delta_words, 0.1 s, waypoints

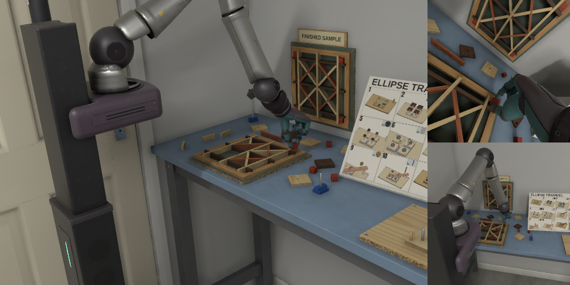R 209 574 1486, 3 100 1, 81 -3 59, 5, tips 16 33 124, 16 61 125, 6 45 62, -10 43 56, -22 42 50. Base. Camera 1508, -3 35 94, 100 8 0

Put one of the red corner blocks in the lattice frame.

R right 2 down 3 away 3 tipaway 1 tipleft 5 close 5t502516495i502485494r500500500l501499501 B500500500
